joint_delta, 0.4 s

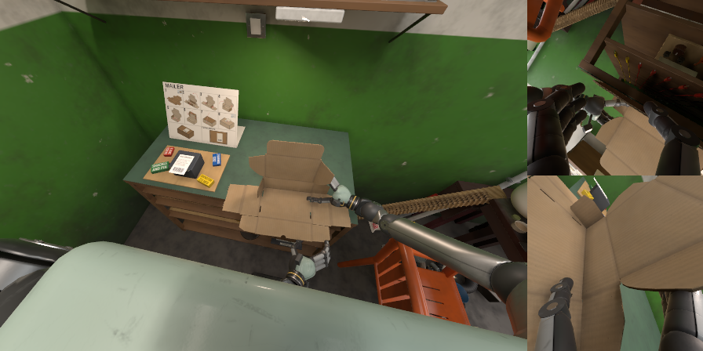R joints 41 49 -88 78 14 36 85, 574 -127 878, 44 89 -16, 51 -10 85, 126, tips 0 -73 146, 23 74 147, 0 74 147, -23 74 147. L joints 3 9 -95 89 66 -17 -50, 335 -139 821, 86 -40 -33, 23 86 -45, 85, tips 0 52 145, 23 -51 146, 0 -51 147, -23 -51 147. Torso joints 816. Base. Head 11 54. Camera 121 12 1533, 57 12 -81, 20 -98 0

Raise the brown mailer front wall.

R498497495493503496486500t500483491i500499501m500500500r500500500 L565606607745278251727501t500500500i500501500m500500500r500500500 T499 B500500500
